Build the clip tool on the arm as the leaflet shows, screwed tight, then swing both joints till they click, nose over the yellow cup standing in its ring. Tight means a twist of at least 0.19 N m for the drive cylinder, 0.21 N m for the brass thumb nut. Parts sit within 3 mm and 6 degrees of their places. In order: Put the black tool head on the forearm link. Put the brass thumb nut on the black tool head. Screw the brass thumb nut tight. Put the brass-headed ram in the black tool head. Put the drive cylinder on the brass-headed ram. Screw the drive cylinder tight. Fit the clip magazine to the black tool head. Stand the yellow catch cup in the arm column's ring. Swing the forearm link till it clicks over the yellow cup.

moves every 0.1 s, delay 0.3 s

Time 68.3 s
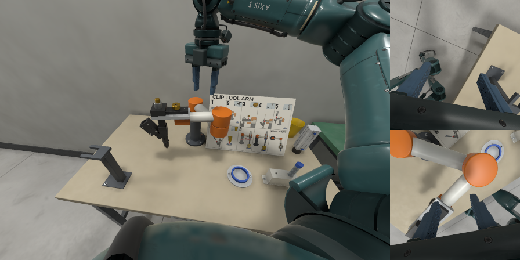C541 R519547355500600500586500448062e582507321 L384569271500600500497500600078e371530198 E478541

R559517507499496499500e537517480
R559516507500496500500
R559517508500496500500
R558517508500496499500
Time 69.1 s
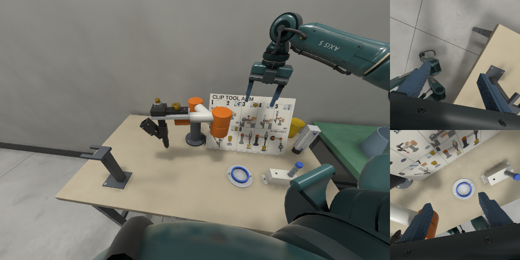C541 R568561360500600500591500458075e613526304 L384570271500600500497500600078e371530198 E478541

R558519507500496499500
R558519507501496500500
R558519508501496500500
R557520508500497499500
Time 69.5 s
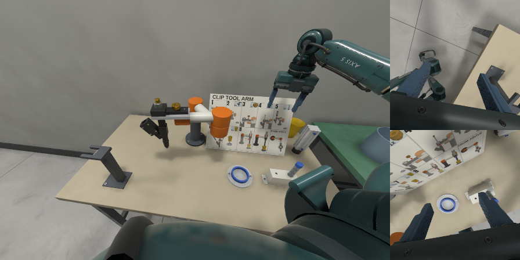C541 R597570364500600499593500464075e619534296 L384570271500600500497500600078e371530198 E478541

R557521508500497499500
R556522508501496499500
R554522507501496499500
R548522507501496500500
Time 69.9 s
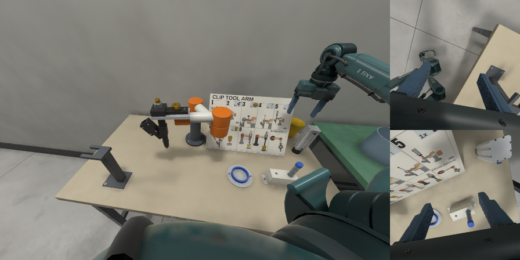C541 R619578366500600499595500469075e621537293 L384570271500600500497500600078e371530198 E478541

R540522507501497500500e491495513
R529521505501498499500e492495513
R519518504
R509510503
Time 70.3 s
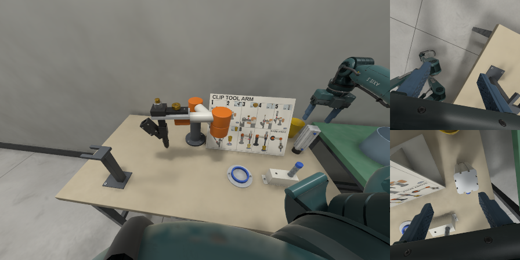C541 R642590369499600499597501474075e619537297 L384570271500600500497500600078e371531198 E478541

R503503502
hold
hold
R499500501
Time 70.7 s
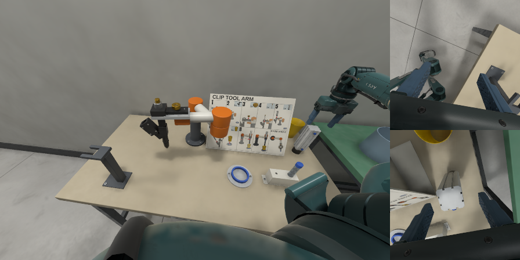C541 R645593369500600500597500475075e617536299 L384570271500600500497500600078e371530198 E478541

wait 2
R499501501
hold
R499500500
hold
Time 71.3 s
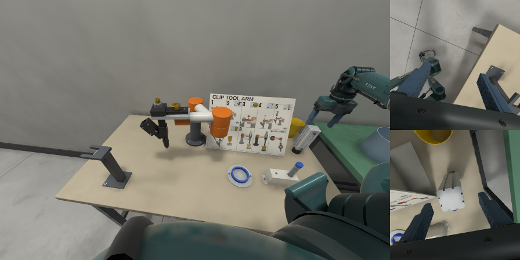C541 R645593369500600500597500475075e617536299 L384570271500600500497500600078e371530198 E478541

hold
R497515500
R494529499499500500500
R496531498
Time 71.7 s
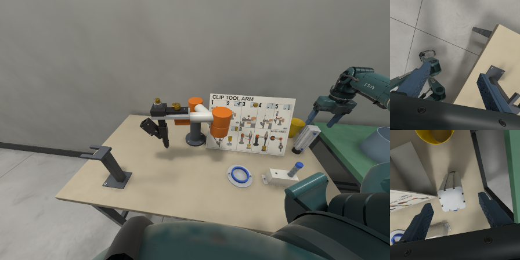C541 R645593370500600500597500475075e617536299 L384570271500600500497500600078e371530198 E478541

R499524499
R500513500
R500504500
hold
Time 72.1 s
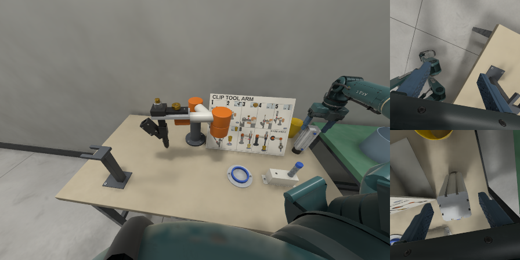C541 R643604369500600499597500475075e617538300 L384570271500600500497500600078e371530198 E478541

hold
hold
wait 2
R501499500
hold
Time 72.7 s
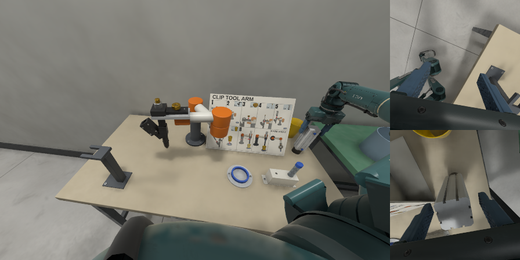C541 R643606369500600499597500475075e617538300 L384570271500600500497500600078e371530198 E478541

hold
R500500500
hold
R500500500500500500460
R500500500500500500460
R500500500500500500460
R500500500500500500460
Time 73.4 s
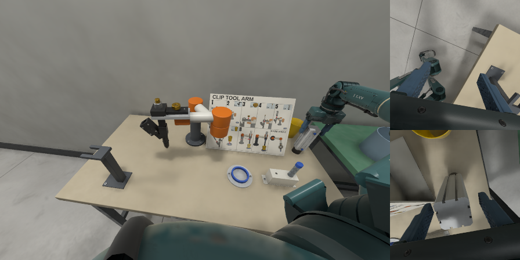C541 R643606369500600499597500475070e617538300 L384570271500600500497500600078e371530198 E478541

R500500500500500500460
R500500500500500500460
R501500500500500500490
R501500500500500500490
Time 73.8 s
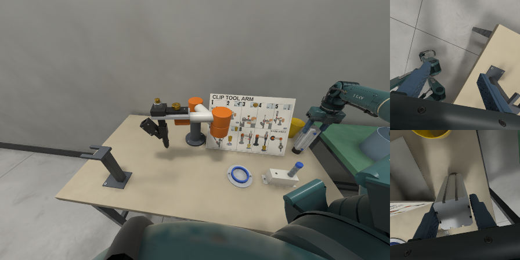C541 R643606369500600499597500475045e617538300 L384570271500600500497500600078e371530198 E478541

R500496500500500500490
R500489500
R499480500
R499473500
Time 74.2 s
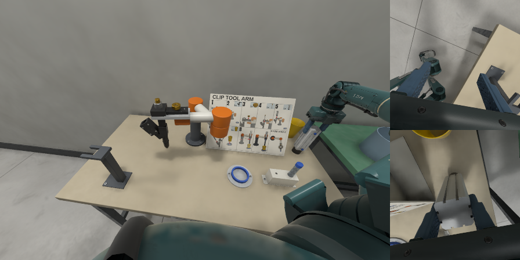C541 R643606369500600499597500475045e617538300 L384570271500600500497500600078e371530198 E478541

R500475500
R500486500
hold
hold
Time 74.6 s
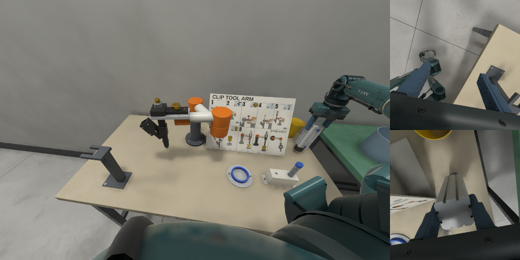C541 R643598369500600499597500475045e618537299 L384570271500600500497500600078e371530198 E478541

R498483500500497498500
R494467499499495497500
R483458497499497497500
R473457495499501497500
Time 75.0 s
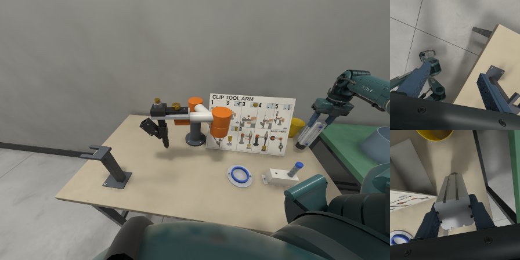C541 R643596369500600499597500475045e618536298 L384570270500600500497500600078e370530198 E478541

R464456494500506498500
R457457493500510499500
R453458494500511499500
R453459495500511499500
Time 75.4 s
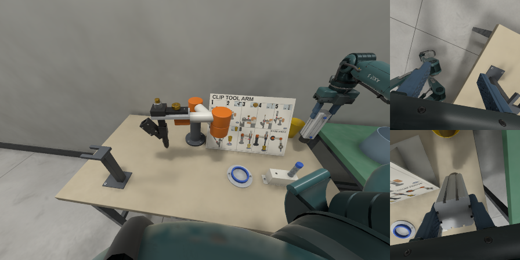C541 R635578367505600498597494477045e620535295 L384570271500600500497500600078e370530198 E478541

R454462495501511499500
R455465495501511499500e493480507
R453465495500511499500e491471505
R451462494501511500500e489466505
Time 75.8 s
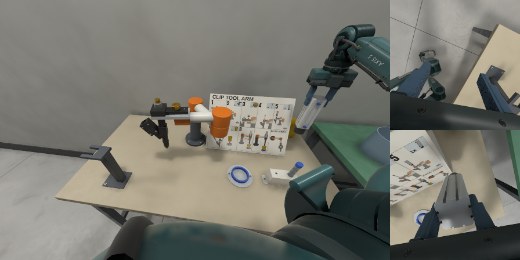C541 R616561365507600497592493461045e619532297 L384570270500600500497500600078e371530198 E478541

R449463494501511500500e485466508
R448464494500512499500e481466509
R448465494500512499500e478466510
R447466494501511500500e476467509
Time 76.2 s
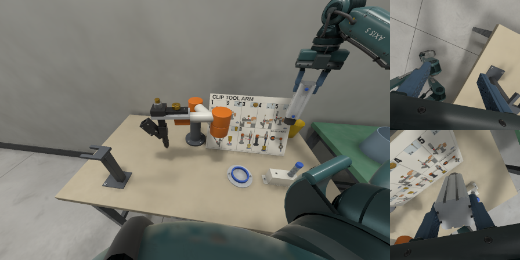C541 R596546363507600498584493447045e614519299 L384570271500600500497500600078e371530198 E478541

R446467494501511500500e473469509
R445469495501512500500e469470510
R444470495501512500500e467471509
R444471494501511500500e464473508
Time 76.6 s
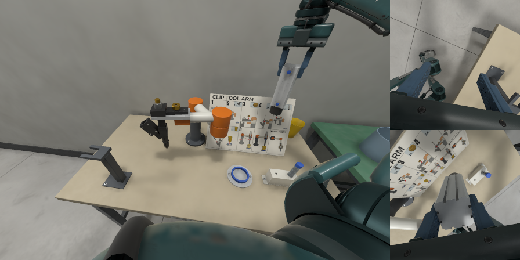C541 R573532361507600497574493433045e604505304 L384570271500600500497500600078e371530198 E478541

R444473493501511500500e461475507
R444475493501512500500e459476506
R443477493501512500500e456478505
R442479494501512500500e453482504
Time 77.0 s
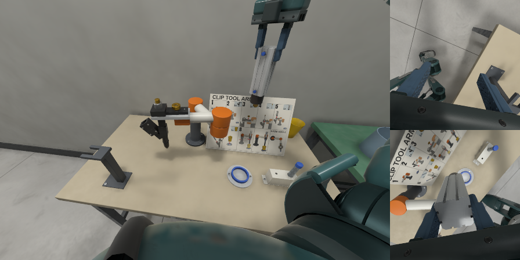C541 R549520358507600497561494421045e588493308 L384570270500600500497500600078e371530198 E478541

R441481493502512500500e451485502
R441483493502512500500e449487499
R441486492501512501500
R440489492501513501500
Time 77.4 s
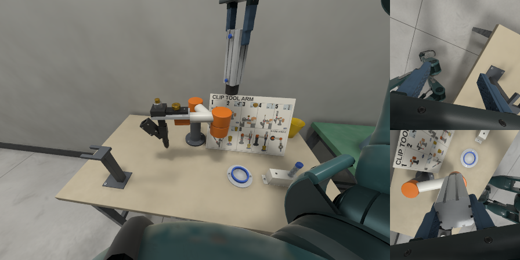C541 R524510356506600497545495411045e568485310 L384570270500600500497500600078e371530198 E478541

R441494493501514501500
R441499493502514501500
R446504493502513501500
R453508493501512501500
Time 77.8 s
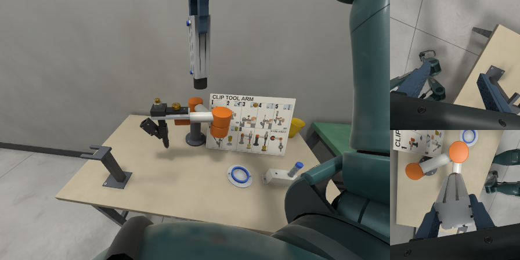C541 R498505353504600498527497404045e544483309 L384570270500600500497500600078e371530198 E478541

R465512495501510502500
R476515496501508503500e494502497
R489511498501505502500
R497503499
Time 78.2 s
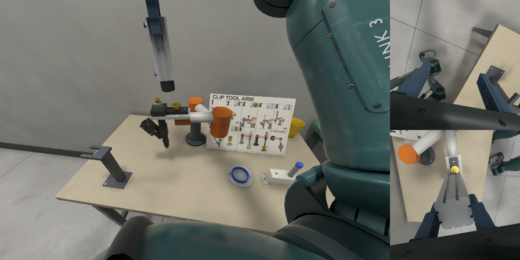C541 R475508350502600499509499400045e525488308 L384570271500600500497500600078e371530198 E478541

hold
hold
hold
hold
